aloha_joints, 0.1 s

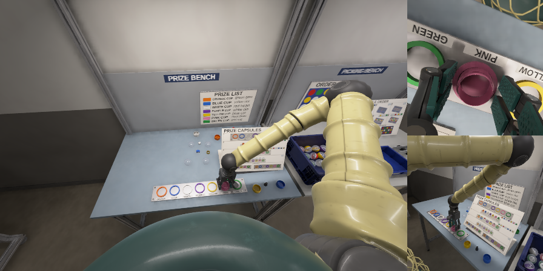R joints 103 43 35 132 64 51 -87, 466 -201 37, -1 0 -100, 0 100 0, 58. Torso joints 836. Base. Camera 130 -14 826, 69 -12 -72, -17 -99 0
[1.801, 0.754, 0.618, 2.306, 1.119, 0.888, -1.515, 0.52, 0.836, 0.000, 0.000, 0.000]

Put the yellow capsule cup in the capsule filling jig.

[1.802, 0.755, 0.617, 2.306, 1.118, 0.888, -1.514, 0.53, 0.836, 0.000, 0.000, 0.000]
